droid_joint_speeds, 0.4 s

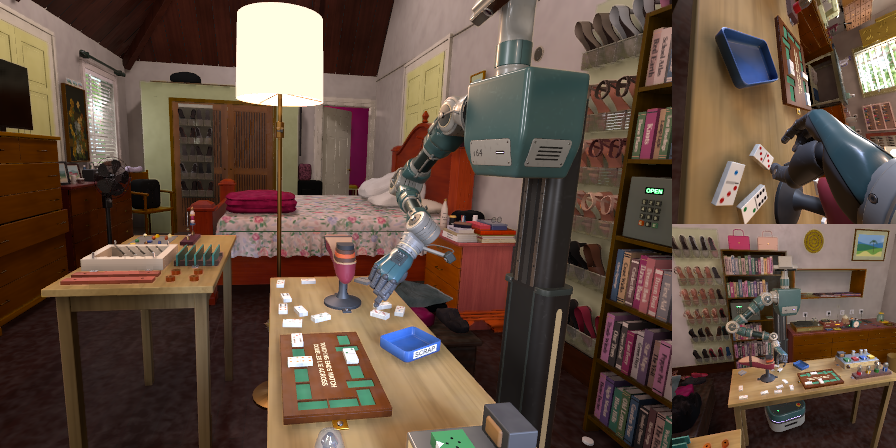R joints 1 57 -70 130 -25 -59 42, 284 -129 852, 26 -30 -92, 75 66 0, 21, tips 15 22 124, 15 72 126, 7 44 74, -10 41 66, -21 39 59. Torso joints 837. Base. Camera 698 767 1217, -29 -94 -17, -96 29 3

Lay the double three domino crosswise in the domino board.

[-0.10, 0.02, 0.01, -0.02, -0.12, -0.01, 0.12, 0.77, 0.000, 0.000, 0.000, 0.000, 0.000, 0.000, 0.000, 0.000, 0.000, 0.000, 0.000, 0.000, 0.000, 0.000, 0.000, 0.000, 0.000, 0.000, 0.000]
